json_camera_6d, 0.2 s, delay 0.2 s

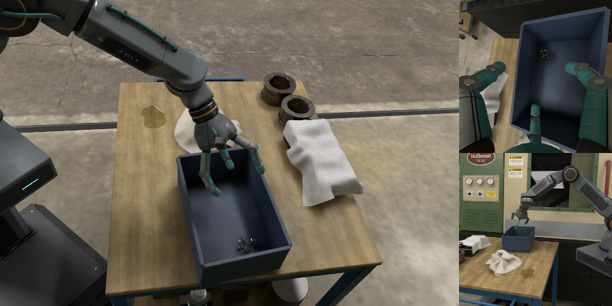R 13 48 803, 41 84 37, -87 23 44, 108, tips 0 -62 147, 53 31 147, -54 31 147. Camera 1641, 11 -65 -75
{"arm": {"position": [0.013, 0.048, 0.803], "rotation": [-0.283, 0.499, -0.819, -0.868, 0.230, 0.440], "gripper": 0.108, "thumb": [0.000, -0.062, 0.147], "index": [0.053, 0.031, 0.147], "middle": [-0.054, 0.031, 0.147]}}

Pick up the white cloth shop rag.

{"arm": {"position": [-0.009, -0.034, 0.874], "rotation": [-0.173, 0.610, -0.773, -0.859, 0.291, 0.422], "gripper": 0.109, "thumb": [0.000, -0.063, 0.147], "index": [0.053, 0.031, 0.147], "middle": [-0.054, 0.031, 0.146]}}
